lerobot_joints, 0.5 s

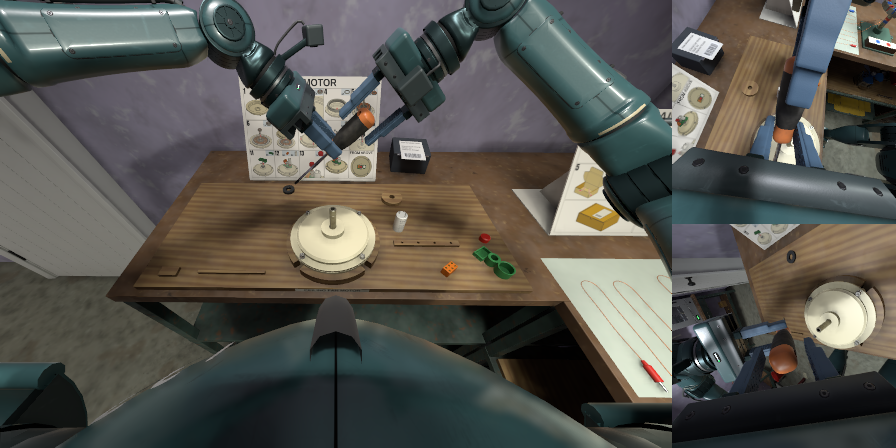R joints 84 34 -58 91 110 -81 59, 485 -40 295, 0 71 -71, 0 -71 -71, 55. L joints 113 33 -105 91 136 -54 -44, 487 4 256, 1 -67 -75, -100 0 -1, 26. Torso joints 389. Base. Head 0 48. Camera 108 0 465, 67 0 -74, 0 -100 0
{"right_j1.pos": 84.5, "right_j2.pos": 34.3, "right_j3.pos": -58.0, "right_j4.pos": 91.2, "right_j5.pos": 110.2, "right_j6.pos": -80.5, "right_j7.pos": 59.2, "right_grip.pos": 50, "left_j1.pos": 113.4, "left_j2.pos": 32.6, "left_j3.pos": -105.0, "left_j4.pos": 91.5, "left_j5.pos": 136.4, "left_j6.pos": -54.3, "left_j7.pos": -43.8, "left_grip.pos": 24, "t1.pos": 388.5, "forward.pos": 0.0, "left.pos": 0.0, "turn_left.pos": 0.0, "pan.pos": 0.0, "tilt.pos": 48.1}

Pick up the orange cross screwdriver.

{"right_j1.pos": 83.6, "right_j2.pos": 33.5, "right_j3.pos": -58.8, "right_j4.pos": 92.0, "right_j5.pos": 108.7, "right_j6.pos": -78.8, "right_j7.pos": 60.1, "right_grip.pos": 50, "left_j1.pos": 113.4, "left_j2.pos": 32.6, "left_j3.pos": -105.0, "left_j4.pos": 91.5, "left_j5.pos": 136.4, "left_j6.pos": -54.3, "left_j7.pos": -43.8, "left_grip.pos": 0, "t1.pos": 388.6, "forward.pos": 0.0, "left.pos": 0.0, "turn_left.pos": 0.0, "pan.pos": -0.1, "tilt.pos": 48.0}
